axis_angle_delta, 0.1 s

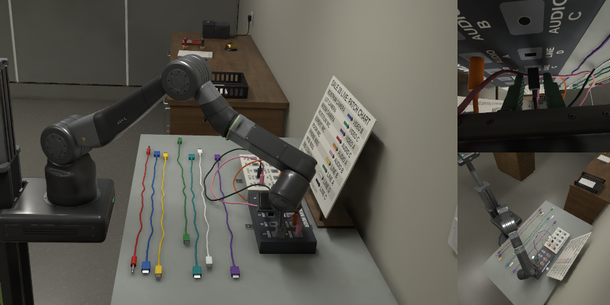R 634 -158 925, -1 76 -65, -100 -1 0, 27. Base. Camera 368 -1478 1664, 9 91 -39, 100 -8 6

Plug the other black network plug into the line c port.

position: 0.0 -0.3 0.2; rotation: 0.58 0.81 -0.13 0.3
base: 0.0 0.0 0.0
